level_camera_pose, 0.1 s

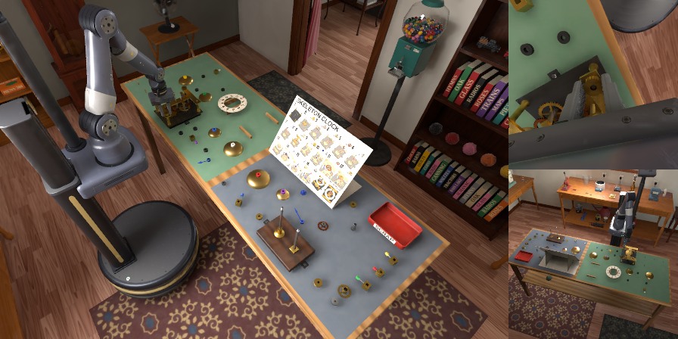R -446 994 1208, 0 100 -1, -91 0 -42, 26. Base. Camera 1099, 0 77 64, 100 1 0
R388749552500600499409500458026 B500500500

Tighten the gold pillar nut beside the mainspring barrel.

R388748552500600500432500427041
